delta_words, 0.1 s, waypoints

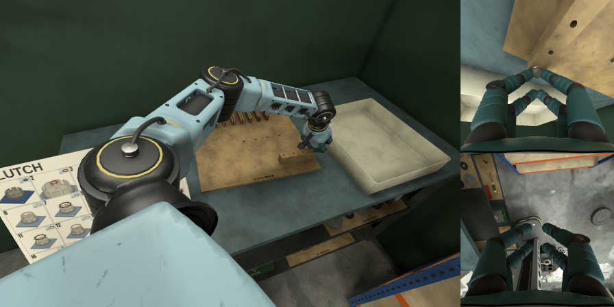R 460 364 -101, 0 100 0, 25 0 -97, 15, tips 19 -16 131, 19 15 131, -19 16 131, -19 -16 131. L 307 565 541, 29 92 26, -67 0 74, 9, tips 18 13 131, 19 -13 131, -19 -6 130, -19 5 130. Base. Head 58 49. Camera 637, 0 75 66, 100 0 0

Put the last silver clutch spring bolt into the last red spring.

R right 0 tipaway 0t500500500i500500500r500500500 L left 1 up 46 ccw 1 close 9t500484493i500523489m500519489r500481489 B500500500 E499500
